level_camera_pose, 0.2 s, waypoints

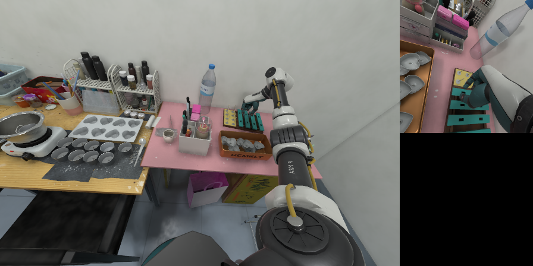R 323 430 592, 10 99 -10, -87 13 47, 5, tips 15 32 124, 15 61 125, 6 43 74, -10 40 66, -22 39 59. Base. Head -38 36. Camera 543, 9 72 69, 99 -13 0
R581607398510599490413513547005t500500500i500500500m500500500r500500500l500500500 B500500500 E500500

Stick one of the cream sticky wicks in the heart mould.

R578608400507599493413510548005i499500500m500500499
